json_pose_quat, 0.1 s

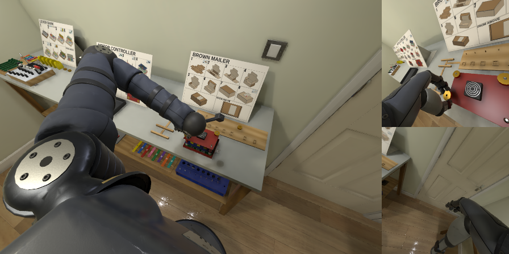R 358 -452 331, 0 0 -100, 100 0 0, 96, tips 15 -12 123, 21 106 124, 4 106 125, -13 107 122, -28 104 102. L 405 303 103, 1 4 -100, -53 -85 -3, 18, tips 15 -31 124, 23 -64 125, 6 -65 125, -11 -43 56, -22 -42 51. Base. Head 38 50. Camera 110 47 623, 50 40 -77, 62 -78 0
{"right": {"position": [0.358, -0.452, 0.331], "rotation": [0.000, -0.707, -0.707, 0.000], "gripper": 0.096, "thumb": [0.015, -0.012, 0.123], "index": [0.021, 0.106, 0.124], "middle": [0.004, 0.106, 0.125], "ring": [-0.013, 0.107, 0.122], "little": [-0.028, 0.104, 0.102]}, "left": {"position": [0.405, 0.303, 0.103], "rotation": [0.018, -0.962, 0.273, 0.002], "gripper": 0.018, "thumb": [0.015, -0.031, 0.124], "index": [0.023, -0.064, 0.125], "middle": [0.006, -0.065, 0.125], "ring": [-0.011, -0.043, 0.056], "little": [-0.022, -0.042, 0.051]}, "base": [0.000, 0.000, 0.000], "head": [0.670, 0.880]}

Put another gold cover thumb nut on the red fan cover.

{"right": {"position": [0.357, -0.452, 0.331]}, "left": {"position": [0.405, 0.303, 0.102], "rotation": [0.015, -0.962, 0.273, 0.002], "gripper": 0.003, "thumb": [0.016, -0.046, 0.120], "index": [0.022, -0.058, 0.123], "middle": [0.006, -0.058, 0.122], "ring": [-0.011, -0.043, 0.055]}, "head": [0.667, 0.880]}
